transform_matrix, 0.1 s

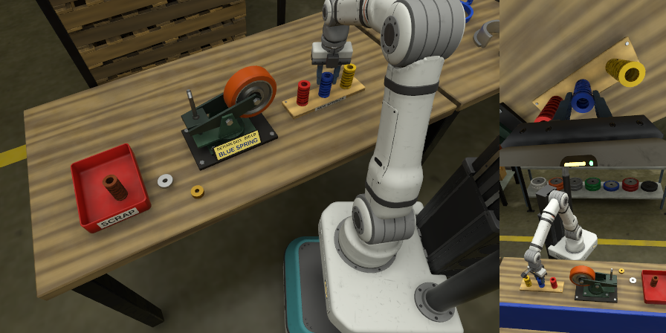R 134 -474 77, 0 0 -100, -100 3 0, 38. Base. Camera 320 321 741, 6 -57 -82, -100 -3 -6
matrix: -0.031 -1.000 -0.003 0.134 -1.000 0.031 0.004 -0.474 -0.004 0.003 -1.000 0.077; gripper: 0.038
base: 0.000 0.000 0.000

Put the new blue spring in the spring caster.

matrix: -0.030 -1.000 -0.004 0.134 -1.000 0.030 0.005 -0.474 -0.004 0.004 -1.000 0.085; gripper: 0.028
